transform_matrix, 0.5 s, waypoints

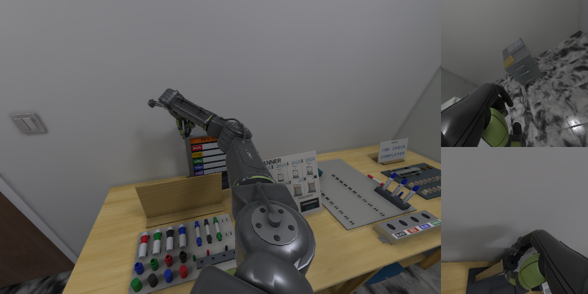R 500 -657 325, 0 -1 -100, 13 -99 1, 22, tips 14 27 124, 24 65 125, 6 64 125, -10 41 57, -22 41 51. L 521 566 351, -2 -3 -100, -66 -75 4, 19, tips 17 -23 106, 17 -71 108, 6 -44 74, -10 -40 66, -21 -39 60. Base. Head -66 31. Camera 59 -83 678, 34 -78 -52, -92 -40 0
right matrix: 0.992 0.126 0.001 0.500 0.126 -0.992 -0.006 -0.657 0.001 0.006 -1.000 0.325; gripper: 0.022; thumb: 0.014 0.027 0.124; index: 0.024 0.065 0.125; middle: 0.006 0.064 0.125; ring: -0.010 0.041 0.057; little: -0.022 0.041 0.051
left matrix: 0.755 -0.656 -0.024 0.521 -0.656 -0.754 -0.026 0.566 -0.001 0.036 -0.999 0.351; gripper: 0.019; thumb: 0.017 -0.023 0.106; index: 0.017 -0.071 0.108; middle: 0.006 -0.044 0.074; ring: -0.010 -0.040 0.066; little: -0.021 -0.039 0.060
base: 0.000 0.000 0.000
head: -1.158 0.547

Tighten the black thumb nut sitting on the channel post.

right matrix: 0.954 -0.300 -0.006 0.500 -0.300 -0.954 -0.011 -0.655 -0.002 0.012 -1.000 0.325; gripper: 0.006; thumb: 0.018 0.045 0.119; index: 0.022 0.054 0.122; middle: 0.006 0.057 0.122; ring: -0.011 0.043 0.056; little: -0.021 0.040 0.052
left matrix: 0.750 -0.661 -0.026 0.521 -0.661 -0.750 -0.020 0.566 -0.006 0.032 -0.999 0.351; gripper: 0.020; middle: 0.006 -0.044 0.073; ring: -0.010 -0.041 0.064
head: -1.155 0.547
